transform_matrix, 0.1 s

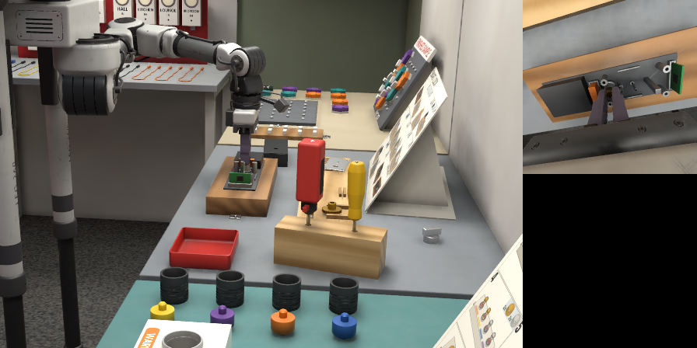R 545 184 940, 0 1 -100, 0 -100 -1, 10. Base. Camera 719 -1506 1405, -8 96 -28, 100 9 2
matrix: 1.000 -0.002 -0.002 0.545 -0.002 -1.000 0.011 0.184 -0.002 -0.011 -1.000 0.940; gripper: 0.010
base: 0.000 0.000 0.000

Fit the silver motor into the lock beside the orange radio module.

matrix: 1.000 -0.002 -0.002 0.545 -0.002 -1.000 0.011 0.184 -0.002 -0.011 -1.000 0.937; gripper: 0.007
